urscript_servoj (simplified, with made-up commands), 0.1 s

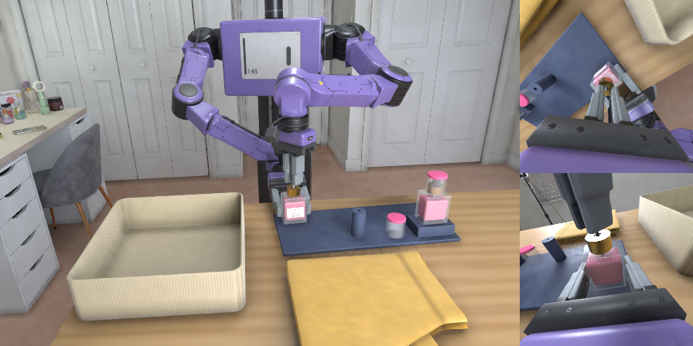R joints 63 0 69 74 -40 72 91, 568 142 39, 91 33 -25, 34 -94 0, 62. L joints 67 29 114 81 -70 -122 -123, 569 144 122, 0 0 -100, -52 -85 0, 14. Torso joints 793. Camera 1398 271 491, -89 -23 -39, -23 97 -4
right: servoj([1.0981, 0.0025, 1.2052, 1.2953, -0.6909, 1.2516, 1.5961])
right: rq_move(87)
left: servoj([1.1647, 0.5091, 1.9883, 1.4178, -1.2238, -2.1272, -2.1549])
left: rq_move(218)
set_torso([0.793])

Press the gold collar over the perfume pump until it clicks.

right: servoj([1.0972, 0.0005, 1.2056, 1.2900, -0.6869, 1.2477, 1.5958])
right: rq_move(114)
left: servoj([1.1624, 0.5048, 1.9878, 1.4112, -1.2298, -2.1225, -2.1600])
